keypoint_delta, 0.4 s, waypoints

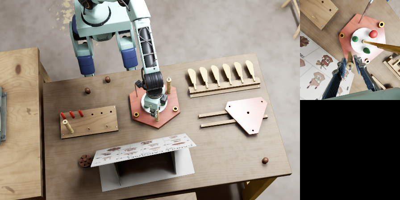R -41 1619 711, 0 100 -1, 37 1 93, 31. Base. Camera 1747, -4 90 43, 100 4 0

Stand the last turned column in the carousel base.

R483419500510501496492501501
